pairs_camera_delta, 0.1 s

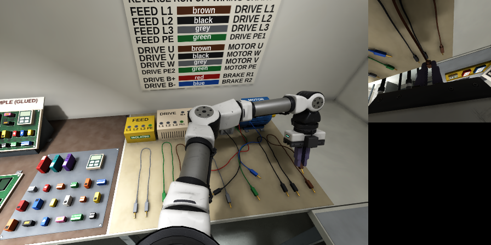R 423 145 594, 8 96 26, 100 -7 -2, 11. Base. Head -6 43. Camera 608, 0 -73 -69

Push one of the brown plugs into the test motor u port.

position x=-14 y=-40 z=+6 rotation rx=+8.5 ry=+2.7 rz=+0.8 grip=-11
